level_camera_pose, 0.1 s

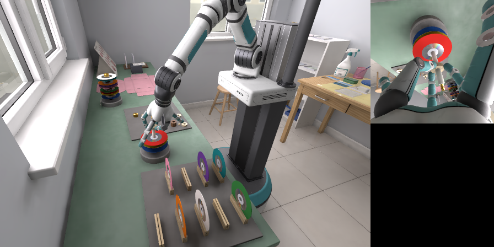R -113 450 658, -23 95 23, -71 -33 63, 35, tips 0 2 140, 110 -36 130, 21 29 147, -24 30 148, -114 -37 128. Base. Camera 606, 1 54 84, 100 -2 0
R472612414477595523429467563035t500500500i500500500m500500500r500500500l500500500 B500500500

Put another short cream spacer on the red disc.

R472621414476594523429467563032i501500499m498499499r502499500l499500499
